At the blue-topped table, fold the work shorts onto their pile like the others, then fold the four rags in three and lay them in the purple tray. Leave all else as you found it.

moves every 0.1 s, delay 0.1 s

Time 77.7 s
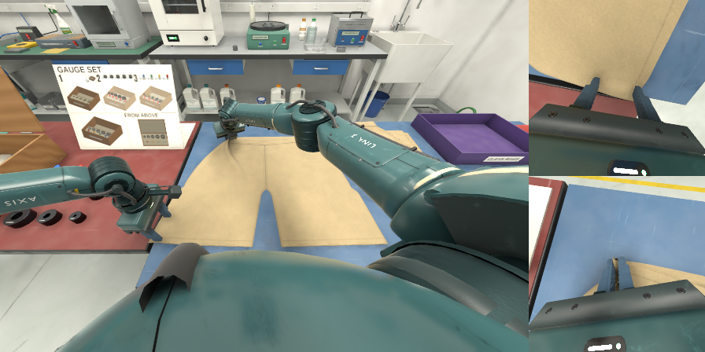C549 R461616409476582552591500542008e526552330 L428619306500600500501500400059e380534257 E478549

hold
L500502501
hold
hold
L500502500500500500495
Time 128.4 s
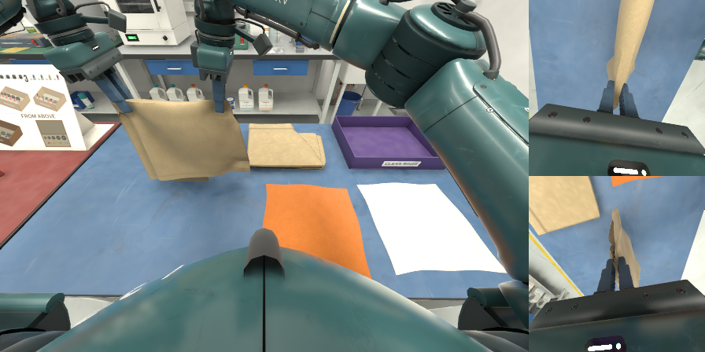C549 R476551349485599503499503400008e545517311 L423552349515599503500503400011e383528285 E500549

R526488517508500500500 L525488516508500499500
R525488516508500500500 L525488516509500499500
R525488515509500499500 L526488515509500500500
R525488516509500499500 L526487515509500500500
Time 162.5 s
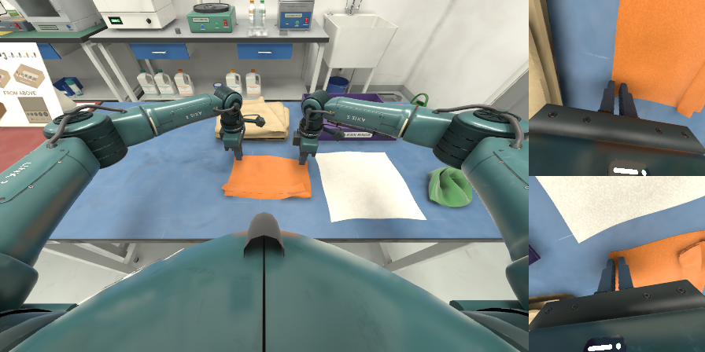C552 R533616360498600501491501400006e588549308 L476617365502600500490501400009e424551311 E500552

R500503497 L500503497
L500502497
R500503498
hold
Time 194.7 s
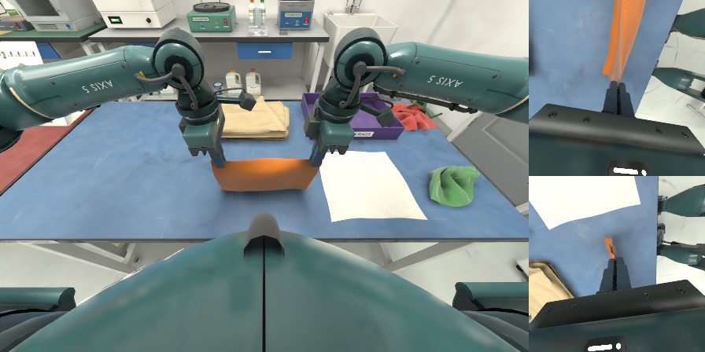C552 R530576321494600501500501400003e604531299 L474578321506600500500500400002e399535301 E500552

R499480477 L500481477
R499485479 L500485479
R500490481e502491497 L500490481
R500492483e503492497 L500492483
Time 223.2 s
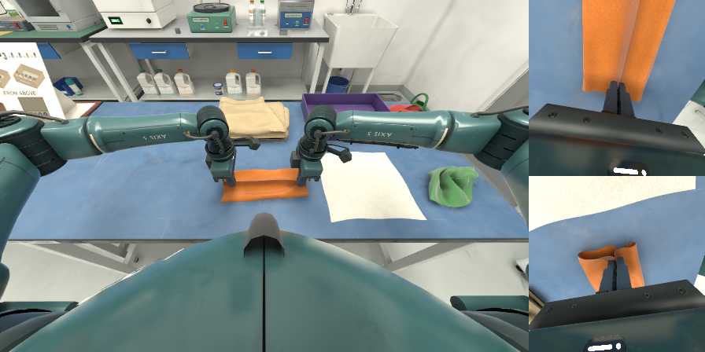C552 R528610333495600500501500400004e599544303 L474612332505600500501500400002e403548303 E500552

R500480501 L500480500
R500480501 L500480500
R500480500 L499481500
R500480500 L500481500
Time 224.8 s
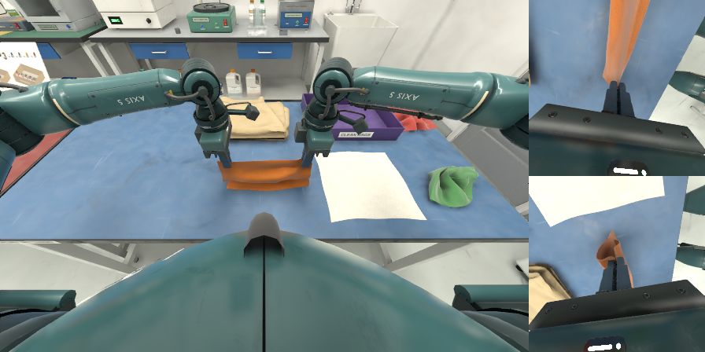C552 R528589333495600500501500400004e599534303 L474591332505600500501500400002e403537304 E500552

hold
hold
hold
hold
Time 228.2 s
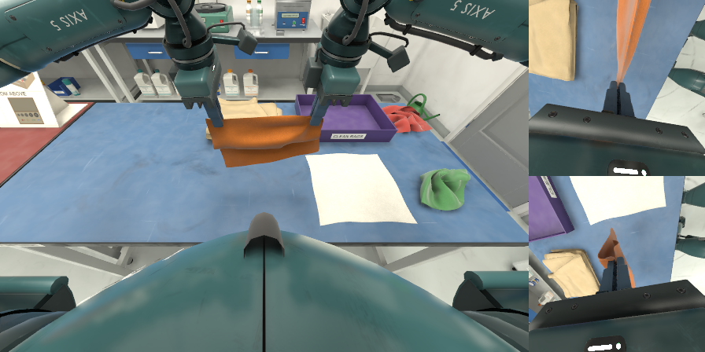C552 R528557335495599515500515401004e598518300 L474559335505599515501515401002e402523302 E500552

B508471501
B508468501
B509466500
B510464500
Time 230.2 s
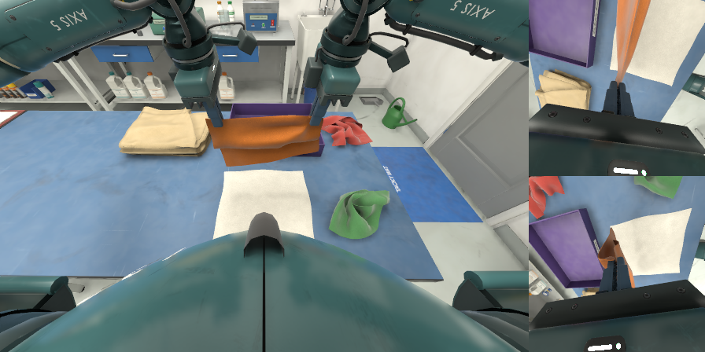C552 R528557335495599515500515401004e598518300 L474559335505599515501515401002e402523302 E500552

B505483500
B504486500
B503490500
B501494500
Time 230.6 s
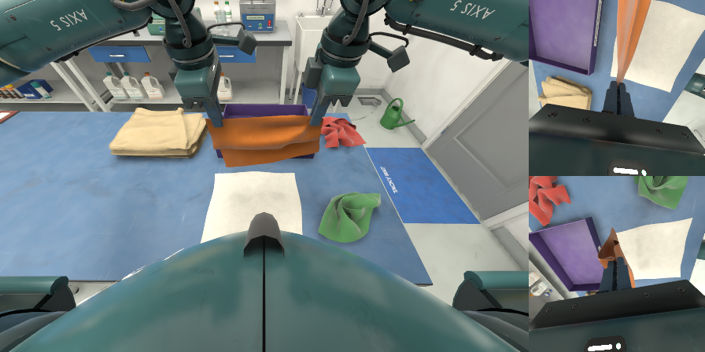C552 R528557335494599515500515401004e599518300 L474559335505599515501515401002e402523302 E500552

hold
hold
hold
hold
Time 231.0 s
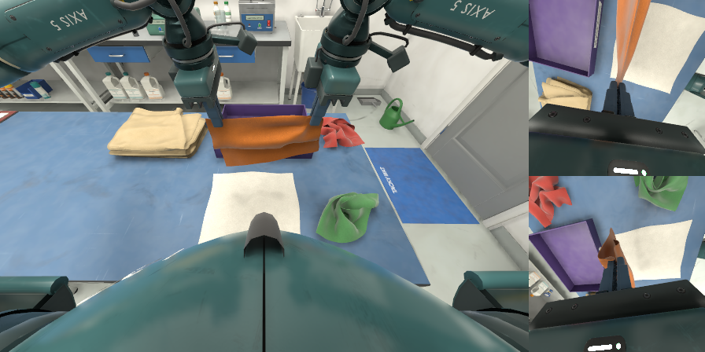C552 R528557335495599515500515401004e599518301 L474559335505599515501515401002e403523302 E500552

hold
hold
hold
hold
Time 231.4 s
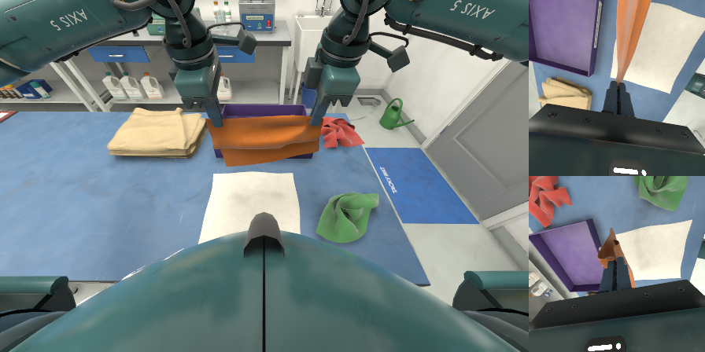C552 R528557335495599515500515401004e599518301 L474559335505599515501515401002e403523302 E500552

hold
hold
hold
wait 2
R501500500 L499500500
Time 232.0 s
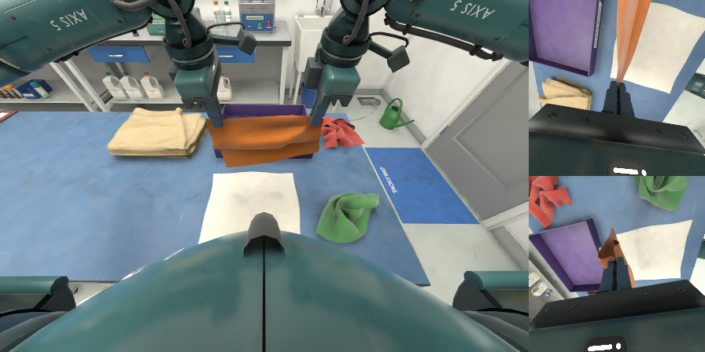C552 R528557335495599515500515401004e599518301 L474559335505599515501515401002e403523302 E500552

R502500500 L498500500
R503500500 L498500500
L497500500
R502500500
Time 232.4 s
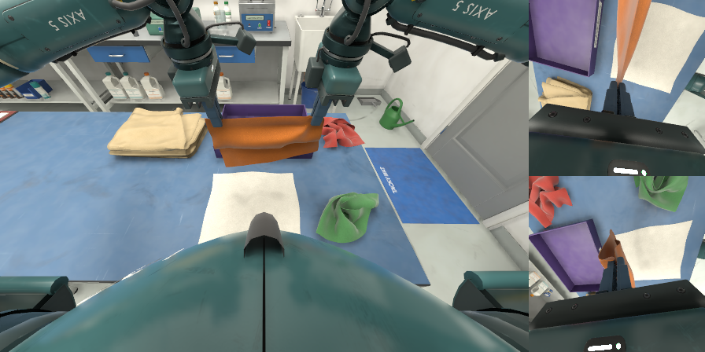C552 R528557335494599515500515401004e600518300 L474559335505599515501515401002e403523302 E500552

hold
hold
hold
R502471501 L498471500
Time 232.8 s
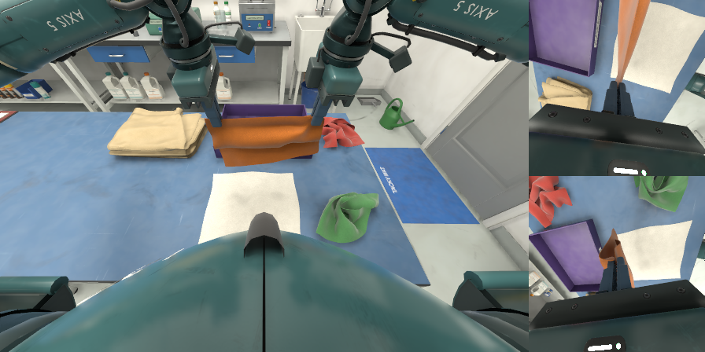C552 R528557335494599515500515401004e600518300 L474559335506599515501515401002e402523302 E500552

R501447501 L498447500e509470497
R501456499 L499457499e507473496
R501490496 L499491496e500489496
R501537482 L499538483e487509495
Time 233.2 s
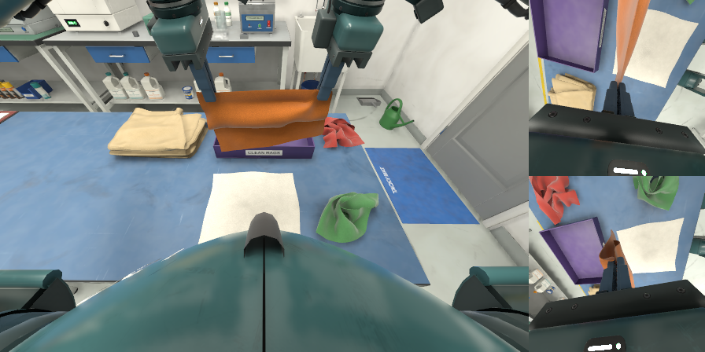C552 R528543335494599515501515401004e597512300 L474544335506599515501515401002e404515301 E500552

R502568472 L498567473
R502553506 L499553506
R502520545 L500519545
R502495532 L499495532
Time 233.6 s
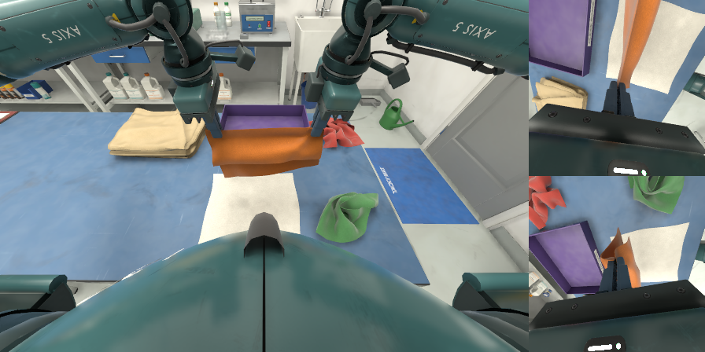C552 R529562335494599515500515401004e602521300 L474564334506599515501515401002e400522301 E500552

R501484494 L498485494
R501484481 L498485481
R501493491 L498493491
hold
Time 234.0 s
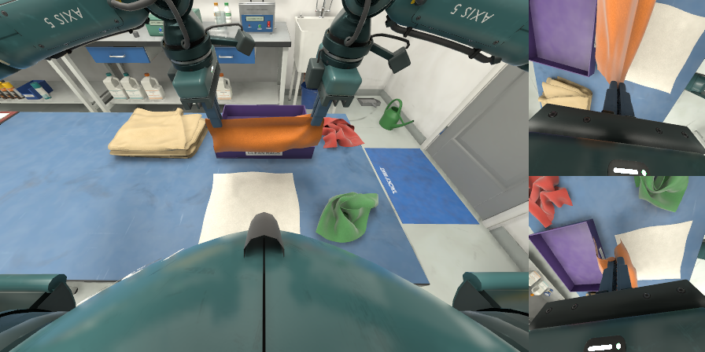C551 R529557336494599515500515401004e600519301 L474559335506599515501515401002e402521302 E500552

hold
hold
L499500500
hold
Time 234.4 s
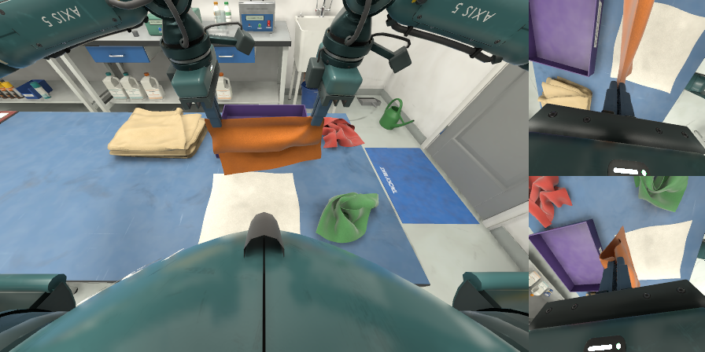C552 R528558335494599515500515401004e600519301 L474559335506599515501515401002e402520301 E500552

hold
hold
hold
hold
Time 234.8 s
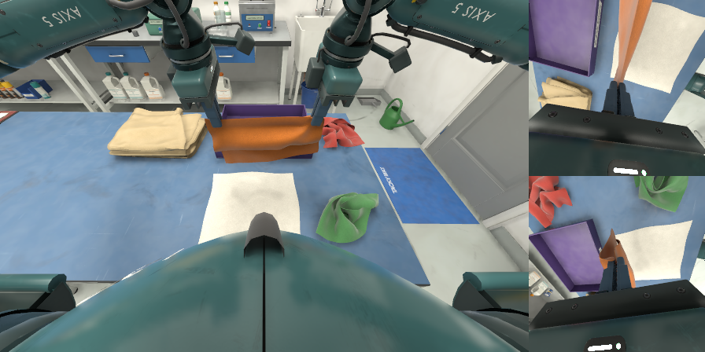C552 R528558335494599515500515401004e600519300 L474559335506599515501515401002e402520301 E500552

hold
B500501500
B499503500
B497506500
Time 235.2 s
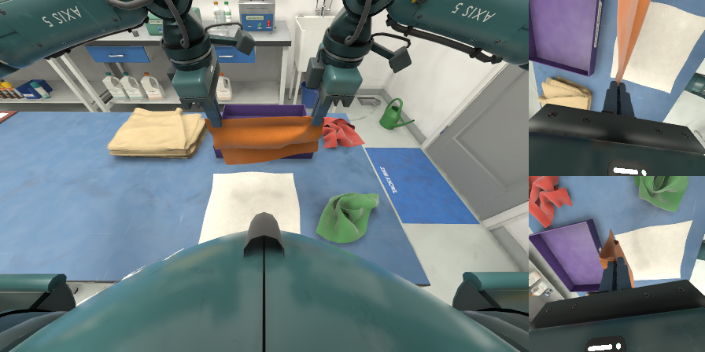C552 R528558335494599515500515401004e600519300 L474559335506599515501515401002e402520301 E500552

B496510500
B495514500
R501500500 B493518500
B492521500
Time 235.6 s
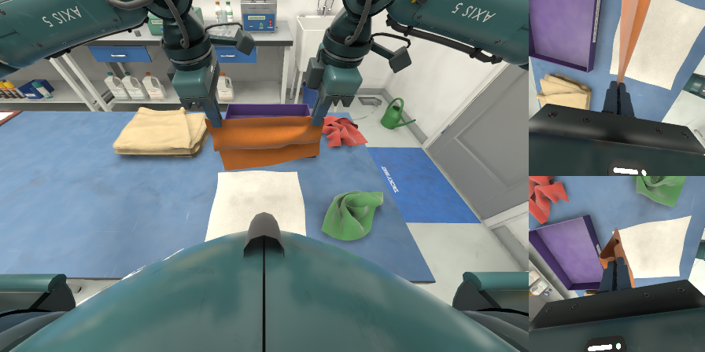C552 R528558335494599515500515401004e601519301 L474559335506599515501515401002e403520301 E500552

B491524499
B490527499
B489530500
B488532500
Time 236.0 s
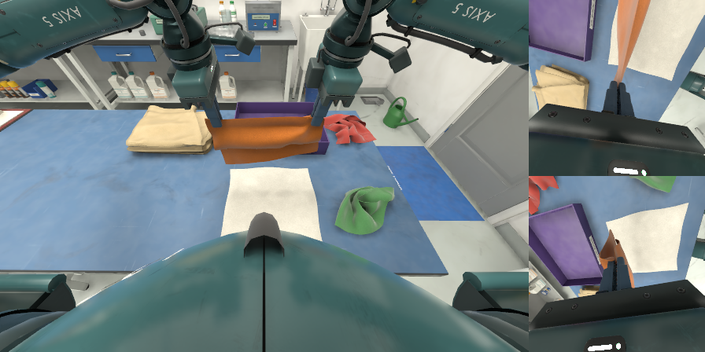C552 R528558335494599515500515401004e601519301 L474559335506599515501515401002e403520302 E500552

B487534500
B486535499
B486537499
B486538500
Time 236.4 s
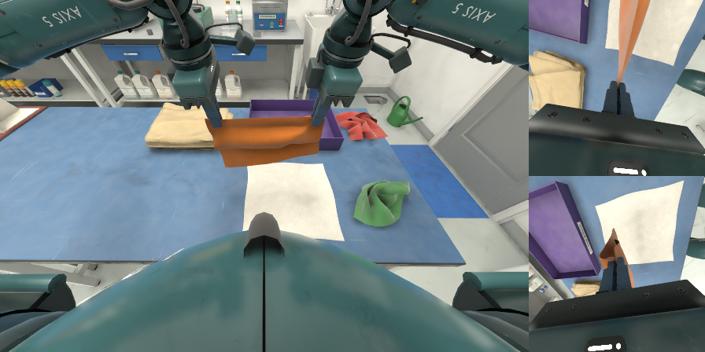C552 R529558335494599515500515401004e602519301 L474559335506599515501515401002e404520302 E500552

B485539500
B485539500
B485540499
B485540499
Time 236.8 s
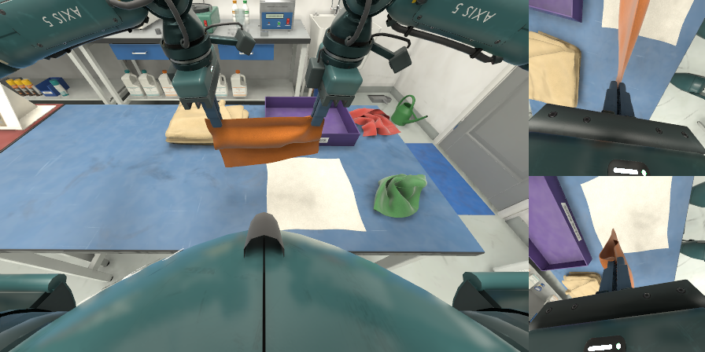C552 R529558335494599515500515401004e602519301 L474559335506599515501515401002e404520302 E500552

B485539499
B486538500
B486536500
B487535500
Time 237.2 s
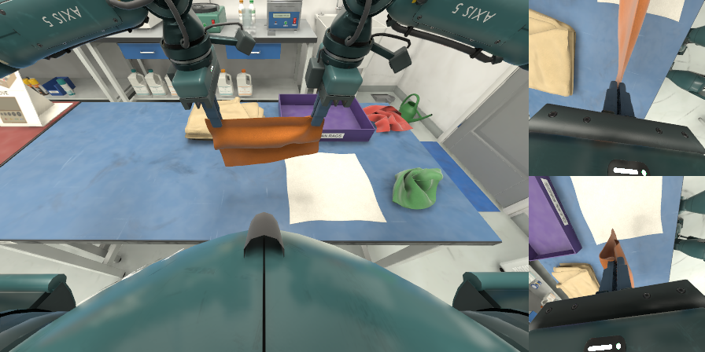C552 R529558335494599515500515401004e600519301 L474559335506599515501515401002e402520301 E500552

B488533500
B488531500
B489528499
B490526499
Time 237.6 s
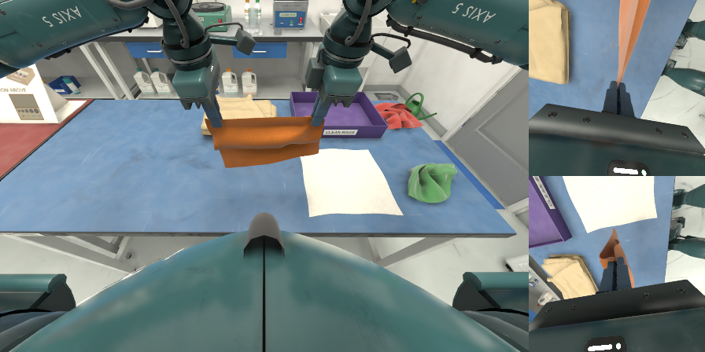C552 R529558335494599515500515401004e602519301 L474559335506599515501515401002e404520302 E500552

B492523500
B493520500
B494516500
L499500500 B495512500
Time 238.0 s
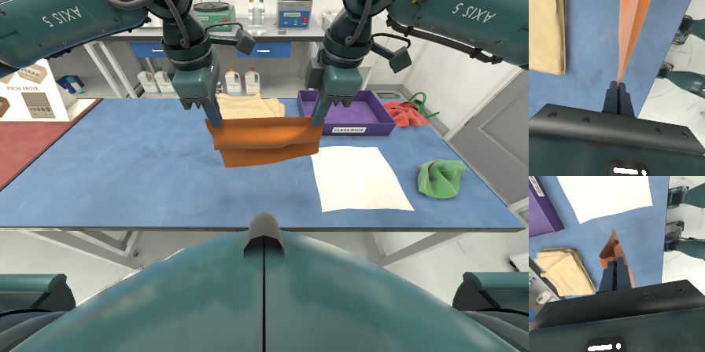C552 R529558335494599515500515401004e601519301 L474559335506599515501515401002e403520301 E500552

B496509500
B498505500
hold
hold
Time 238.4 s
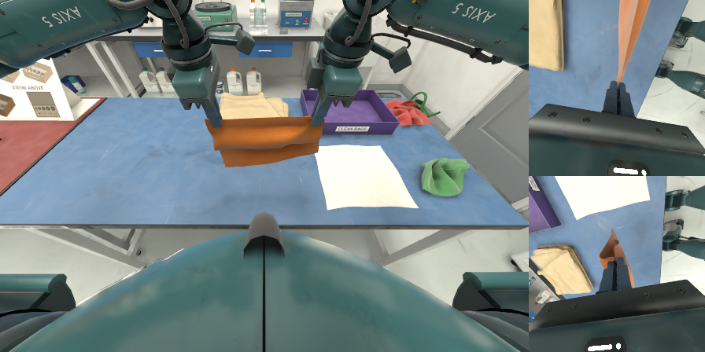C552 R529558335494599515500515401004e600519301 L474559335506599515501515401002e402520301 E500552

hold
hold
R500500500500500500500 L500500500500500500500
hold
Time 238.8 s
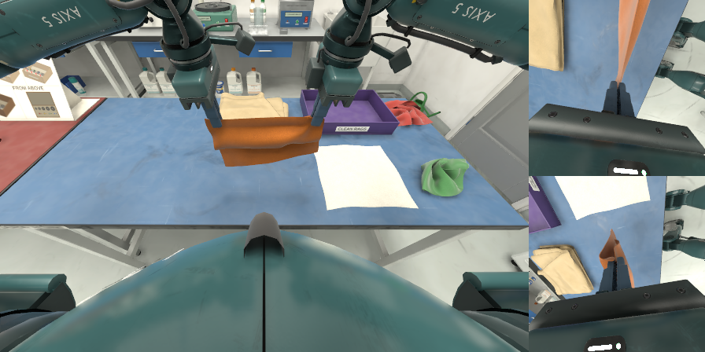C552 R529558335494599515500515401004e600519300 L474559335506599515501515401002e402520301 E500552

hold
R500502508 L499502508
R500506520501500499500 L499506521501500500500
R500510529 L499510529
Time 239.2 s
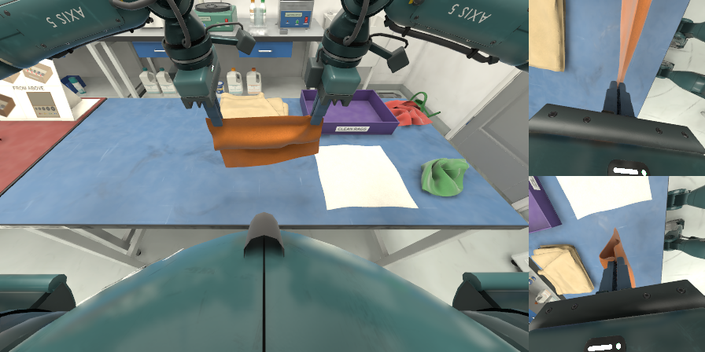C552 R528558338494599515500515401004e600520301 L474560337506599515501515401002e402521302 E500552

R500511532502500500500 L500511531501500501500
R500510532502500500500 L500510531502500501500
R500510531502500499500 L500509531
R500510531502500499500 L499510532502500500500
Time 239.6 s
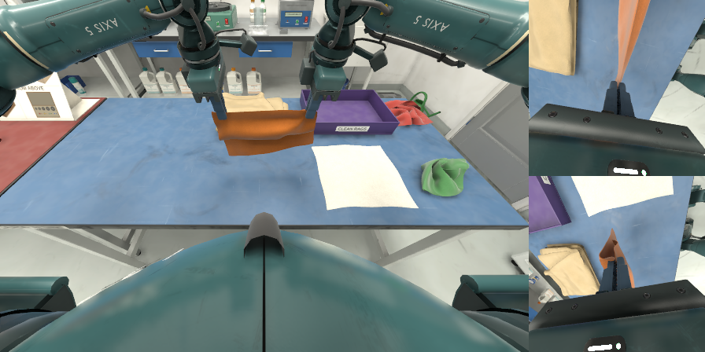C552 R528562351494598517501517401004e595522304 L474564350505598517501517401002e406523304 E500552

R500510531502500500500 L500510532
R500510532502500500500 L500510531502500500500
R500510532502500500500 L500510532
R499513527503499499500 L500514527503499500500
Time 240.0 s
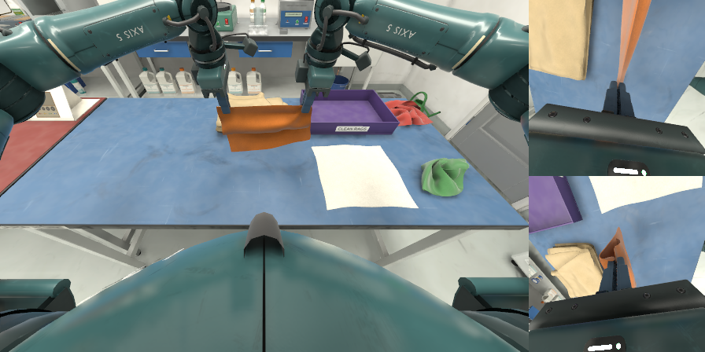C552 R528567364495598519500519402004e590524307 L473568363505598518501518402002e411526307 E500552

R500519519504500500500 L500519520504499500500
R500523514504500500500 L500522514504500500500
R500523513504500500500 L500523513504500500500
R500523506504500500500 L500523506504500500500
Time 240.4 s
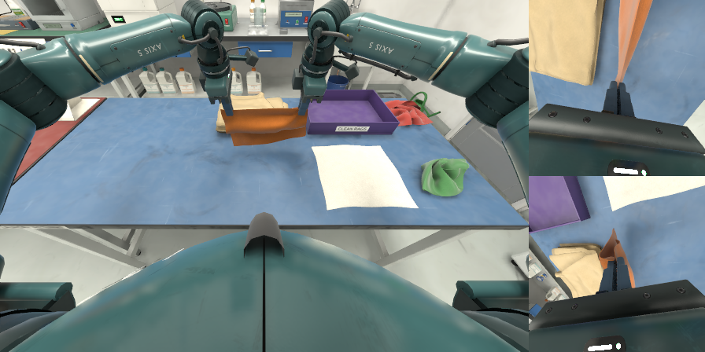C552 R528575372495597523501523403004e586528309 L473576371505597523501523403002e415529309 E500552

R500522496504500500500 L500523496504500500500
R500522488503500500500 L500522489504500500500
R500522486503500500500 L500521487503500500500
R500521485504500500500 L500520485504500500500
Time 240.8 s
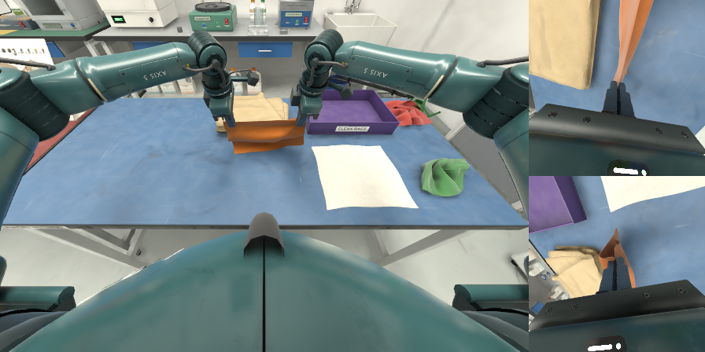C552 R528584370495596528501528404004e589533309 L473586370505596528501528404002e412534309 E500552

R500518482505500500500 L500519482504500500500
R500517479505499500500 L500517480505500500500
R500516479504499501500e513503493 L500517479505500500500e488503494
R501517479504500501500e507499496 L500516479505500500500e489503494
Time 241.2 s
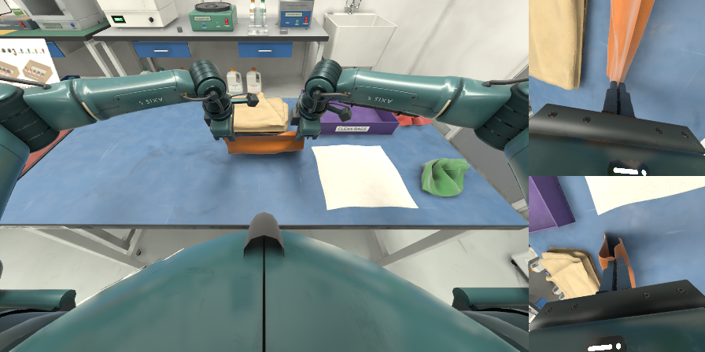C552 R528592362495594535501535406004e594536306 L474594362505594535501535406002e407538306 E500552

R500516479505500500500 L500515480505500500500
R500516479505500500500e510511494 L500517480504500500500e495505496
R500517479505500500500 L500517480504500500500e493510495
R500516480505500500500 L500516480505500500500e493511495
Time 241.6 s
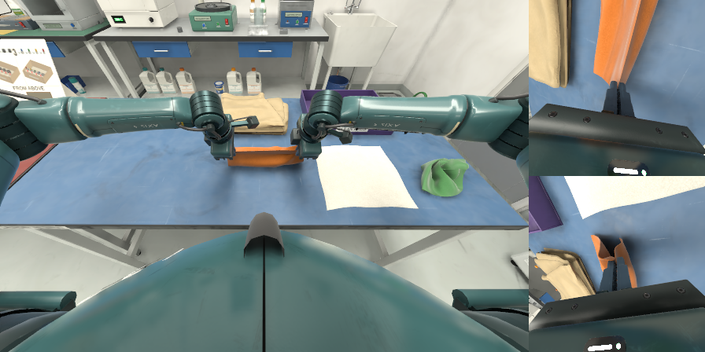C552 R528600354495591541501541409004e599539303 L474602353505591541501541409002e403540304 E500552

R500514480506500500500 L499515480506500500500
R501513481506500500500 L500513481507500500500
R501513480506500500500 L500513481507500500500
R500513480506500500500 L500513481507500500500
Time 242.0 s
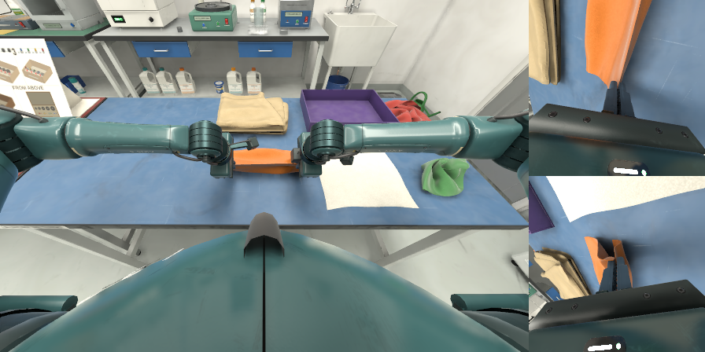C552 R528605345494587549501549413004e602543301 L474607345505587549501549413002e400544302 E500552

R500513480507500500500 L500513480507500501500
R500512479505500500500e503509497 L500512479
R500511476e501507498 L500511477502500500500
R500507481 L500507482
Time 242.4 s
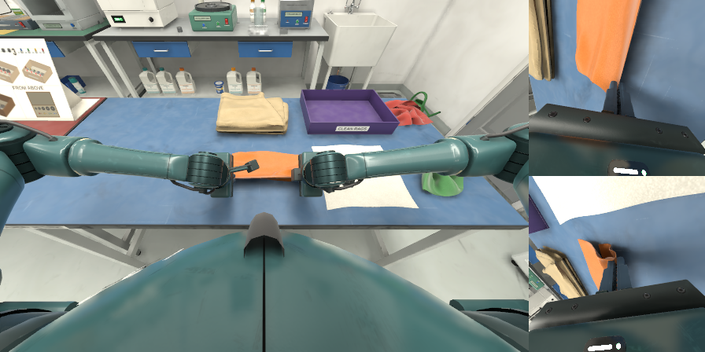C552 R528610337494582556501556417004e604548299 L474612336504583556500556417002e399549300 E500552

R500503491 L500503491
hold
L500500500
R500500500
hold
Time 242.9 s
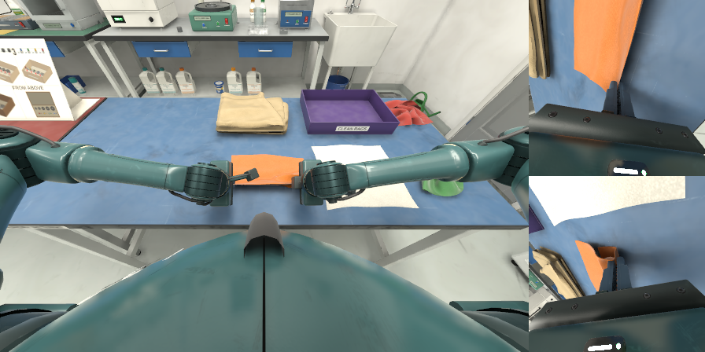C552 R528612333494583556501556417004e604549299 L474614332505582557500557418002e399551299 E500552

hold
R501501499
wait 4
R501499501500500500506 L500499501500499500507
R501497501500500500514 L500498501500500500515
